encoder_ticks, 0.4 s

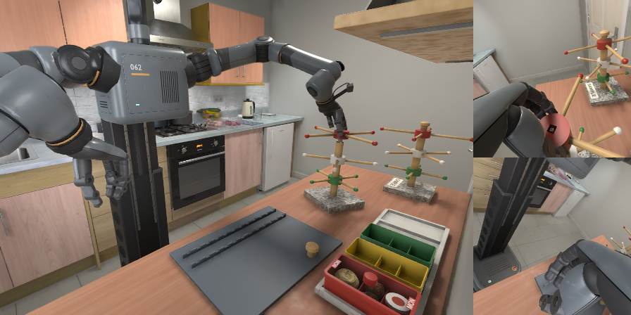R joints 11 83 -21 102 -62 86 79, 387 -299 258, 0 0 -100, -41 91 0, 22, tips 17 28 123, 25 67 125, 6 66 125, -13 40 66. L joints 95 84 -109 86 -113 78 -44, 586 494 295, 34 10 -94, 24 -97 -1, 47, tips 17 -13 124, 26 -77 125, 6 -77 125, -14 -43 56. Torso joints 831. Base. Camera 872 -457 474, -62 72 -30, 76 65 0
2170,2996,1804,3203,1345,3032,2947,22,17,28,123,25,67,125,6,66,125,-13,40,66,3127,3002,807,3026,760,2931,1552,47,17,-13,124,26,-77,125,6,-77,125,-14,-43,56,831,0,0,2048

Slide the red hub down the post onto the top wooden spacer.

2170,2996,1804,3203,1345,3032,2947,22,17,27,124,25,67,125,6,66,125,-13,40,66,3124,3001,807,3025,760,2929,1555,32,18,-28,122,27,-70,124,5,-69,123,-13,-43,56,831,0,0,2048
